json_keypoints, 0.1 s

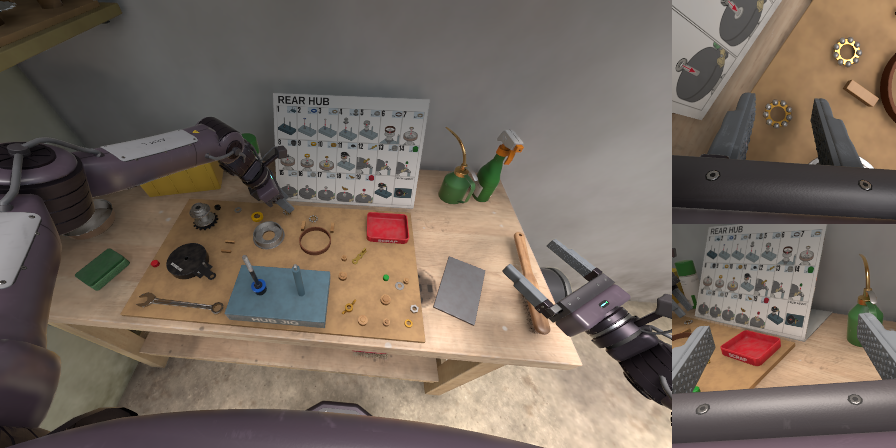R 417 -337 207, 86 52 0, 52 -86 0, 110. L 663 191 60, 22 -38 -90, -87 -49 -1, 43. Base. Camera 131 5 628, 63 5 -78, 8 -100 0
{"right": {"points": [314.8, -398.7, 206.8, 383.7, -280.9, 207.2, 451.1, -392.1, 206.8]}, "left": {"points": [636.1, 236.4, 167.2, 635.4, 175.3, 59.3, 689.9, 205.9, 59.7]}, "base": [0.0, 0.0, 0.000]}

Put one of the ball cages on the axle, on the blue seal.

{"right": {"points": [315.2, -398.7, 206.7, 384.1, -280.9, 207.1, 451.5, -392.1, 206.7]}, "left": {"points": [636.0, 237.1, 164.8, 635.3, 176.0, 56.9, 689.8, 206.6, 57.3]}, "base": [-0.1, -0.1, 0.000]}
